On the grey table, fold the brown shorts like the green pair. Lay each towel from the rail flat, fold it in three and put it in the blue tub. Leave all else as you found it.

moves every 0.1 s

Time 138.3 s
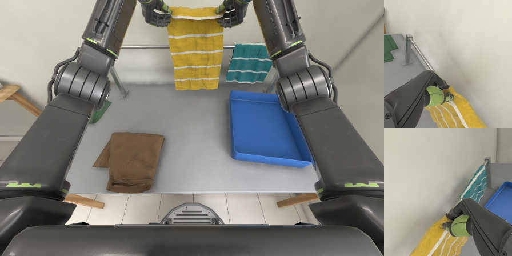C552 R527531412437544564578537551000t516542625i522551626m506548626r487547622l472549610e562548312 L476531413565544562576464446000t516456625i523445627m503456623r487453621l473452610e436547314 E500552

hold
R500504498499500500500 L500504498499500500500
R500511498 L500511498
R501518498498500500500 L500518498498500500500
R501522498497500500500 L499522498497500500500
R500525497497500500500 L499525497497500500500
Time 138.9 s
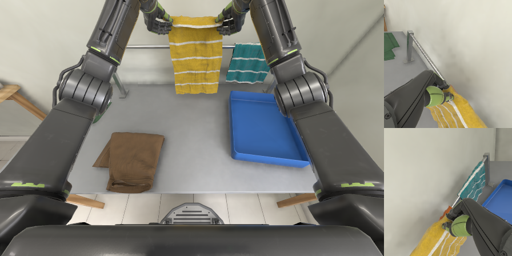C552 R527539412437546563578538550000t516542625i522552626m506548626r487547622l472549610e563553312 L476539413565546560576462447000t516456625i523445627m503457623r487453621l473452610e435552314 E500552

R500527495497500500500e506515499 L499527495497500500500
R500527490496500500500 L500527490496500500500
R500525485496500500500 L500525485496500500500
R500524481496500500500 L500524481496500500500e487520495
R500523478496500500500 L500523479496500500500
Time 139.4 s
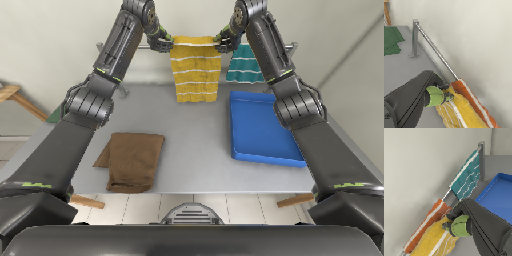C552 R527554406437550560578542547000t516542625i522552626m506548626r487547622l472549610e568564310 L476554407565550557576458450000t516456625i523445627m503457623r487453621l473452610e429563312 E500552

R500522477496500500500 L499522478496500500500
R500521478496500500500 L500521478496500500500
R500520478496500499500 L500520478496500500500
R500520477496500499500 L500520477496500501500
R500519476496500499500e510514493 L499519476497500501500
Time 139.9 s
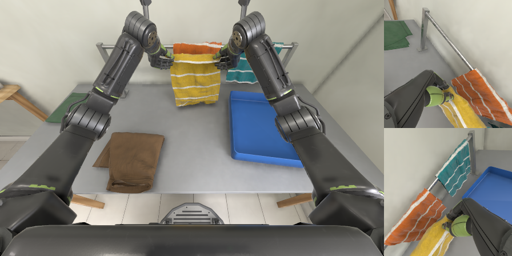C552 R527567394438554556578544544000t516542625i522552626m506548626r487547622l472549610e573575306 L476567395564554554576455453000t516456625i523445627m503457623r487453621l473452610e424574309 E500552

R500519475496501499500e510514492 L500518475497500501500
R499518475496501499500e508514492 L500518475496499501500
R500517475496500500500 L500518475496499500500
R500518475496500500500 L500518475496500500500
R500518475496501499500 L499517474496500501500e491511492
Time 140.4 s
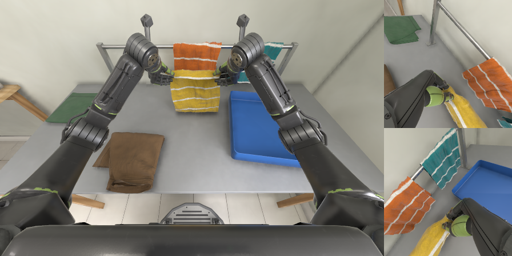C552 R526578381439559553579547539000t516542625i522552626m506548626r487547622l472549610e578583301 L475577382563558551577453457000t516456625i523445627m503457623r487453621l473452610e419583305 E500552

R500517475496501499500 L499517474495500501500e491510492
R500517475495500499500 L499517475495499501500e494510493
R500517475495500499500 L500518475495499502500
R500516475495501499500 L500517475494500502500
R500517474494501498500 L500517475494500501500
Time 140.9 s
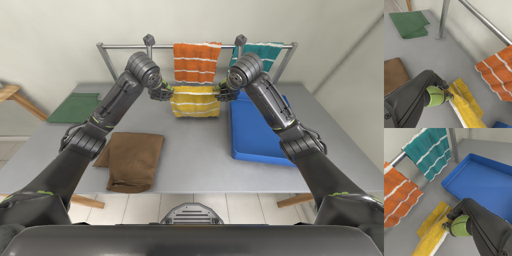C552 R526588367441564549581549534000t516542625i522552626m506547626r487547622l472549610e581590297 L475588368561565546579452463000t516456625i523445627m503457623r487453621l473452610e415589301 E500552

R500517474494500498500 L500516475495499501500
R500516475494500499500 L499516475495499501500
R500516475494501499500e504508492 L499516475494499501500
R500516474494501498500e507504493 L500516474494499502500
R500516474494501498500e511500494 L500516474494500502500e496507493
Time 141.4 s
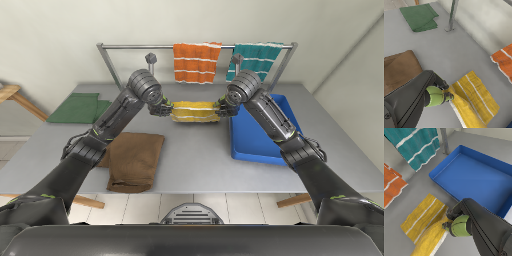C552 R526598353443571542582550527000t516542625i522552626m506547626r487547622l472549610e583595292 L475598354559570540581450469000t516456625i523445627m503457623r487453621l473452610e414595296 E500552

R500516474494501499500e510502494 L500516474494500501500e490502494
R500516474495501499500e507505493 L500516474494499501500e489500495
R500515474495500498500e509501494 L499515474495499502500e490500495
R501515474494500498500e512496496 L499515474495499502500e489497496
R500514474494501498500e512493497 L500515474495500502500e488494497
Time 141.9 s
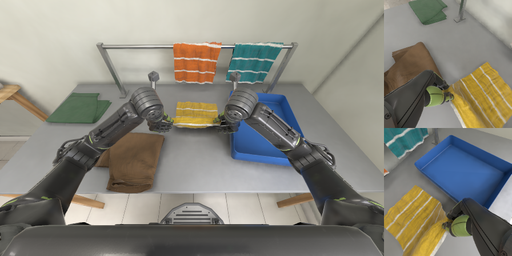C552 R526607339445576535584550521000t516542625i522552626m506547625r487547622l472549610e589596289 L475607340556576533583450475000t516456625i523445627m503457623r487453621l473452610e409595293 E500552

R500514473495501498500e511493498 L499514474495500502500e489493498
R500513473495501498500e511493498 L499513473495499502500e490493499
R501514473495501498500e509494498 L499514472495499502500e492494499
R501514473495501498500e508495498 L499514473495500502500e493495499
R501514473495500498500e506497498 L499514474494499502500e494496499
